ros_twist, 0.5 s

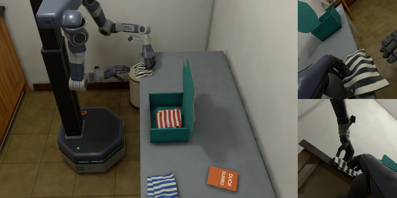R 296 30 767, 88 5 -47, 47 3 88, 83, tips 15 -2 125, 21 96 126, 4 95 126, -13 96 122, -28 97 106. L 441 45 818, 1 -3 -100, -18 98 -3, 29, tips 15 -25 124, 21 -69 125, 4 -70 125, -12 -64 122, -28 -66 109. Base. Camera 399 -1558 2044, 3 72 -69, 100 -4 0

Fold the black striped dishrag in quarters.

right_twist: {linear: {x: 0.016, y: -0.001, z: 0.016}, angular: {x: 0.01, y: -0.08, z: 0.00}}
right_gripper: {position: 0.084}
right_thumb: {thumb_x: -0.001, thumb_y: -0.004, thumb_z: 0.000}
right_index: {index_x: 0.000, index_y: 0.002, index_z: 0.000}
right_middle: {middle_x: 0.000, middle_y: 0.003, middle_z: 0.000}
right_ring: {ring_x: 0.000, ring_y: 0.003, ring_z: 0.000}
right_little: {little_x: 0.000, little_y: 0.000, little_z: 0.000}
left_twist: {linear: {x: 0.000, y: 0.000, z: 0.000}, angular: {x: 0.00, y: 0.00, z: 0.00}}
left_gripper: {position: 0.027}
left_thumb: {thumb_x: 0.001, thumb_y: -0.003, thumb_z: 0.000}
left_index: {index_x: 0.000, index_y: 0.003, index_z: 0.000}
left_middle: {middle_x: 0.000, middle_y: 0.004, middle_z: 0.000}
left_ring: {ring_x: 0.000, ring_y: 0.002, ring_z: 0.000}
left_little: {little_x: 0.000, little_y: 0.000, little_z: 0.000}
cmd_vel: {linear: {x: 0.000, y: 0.000}, angular: {z: 0.000}}
